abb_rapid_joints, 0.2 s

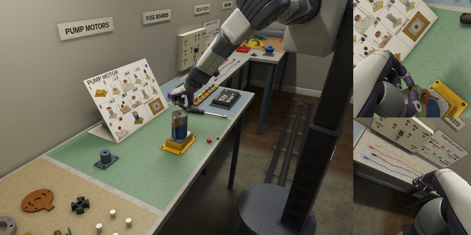R joints -46 65 92 129 93 -99 14, 305 -469 496, 0 0 -100, 100 0 0, 96, tips 15 -12 123, 21 106 124, 4 106 125, -13 107 122, -28 104 102. L joints 56 102 -104 115 32 -11 50, 341 480 147, 0 0 -100, -99 12 0, 0, tips 18 -35 106, 19 -56 108, 7 -43 65, -10 -41 58, -22 -40 53. Torso joints 899. Camera -264 1165 608, 60 -64 -48, -73 -69 0
T_ROB_R: MoveAbsJ [-45.8,65.5,92.1,128.5,93.1,-98.6,14.2], vmax, fine, tool0;
T_ROB_R: g_MoveTo 96.0;
T_ROB_R: Set_thumb [14.9,-12.0,123.1];
T_ROB_R: Set_index [21.1,105.7,124.2];
T_ROB_R: Set_middle [3.9,106.3,125.3];
T_ROB_R: Set_ring [-12.6,106.7,121.6];
T_ROB_R: Set_little [-28.1,104.4,102.2];
T_ROB_L: MoveAbsJ [56.1,101.9,-104.1,114.8,32.3,-10.8,50.3], vmax, fine, tool0;
T_ROB_L: g_MoveTo 0.0;
T_ROB_L: Set_thumb [17.8,-35.4,106.2];
T_ROB_L: Set_index [18.6,-55.9,107.9];
T_ROB_L: Set_middle [6.6,-43.5,64.9];
T_ROB_L: Set_ring [-9.8,-40.7,57.9];
T_ROB_L: Set_little [-21.6,-40.4,52.5];
Set_torso [899.5];

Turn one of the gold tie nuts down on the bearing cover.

T_ROB_L: MoveAbsJ [46.2,101.5,-95.5,113.5,39.7,-7.0,41.2], vmax, fine, tool0;
T_ROB_L: g_MoveTo 0.1;
T_ROB_L: Set_thumb [19.8,-50.2,97.8];
T_ROB_L: Set_index [21.6,-41.9,98.4];
T_ROB_L: Set_middle [6.6,-44.5,62.9];
T_ROB_L: Set_ring [-9.8,-41.7,55.9];
T_ROB_L: Set_little [-21.3,-40.7,52.1];
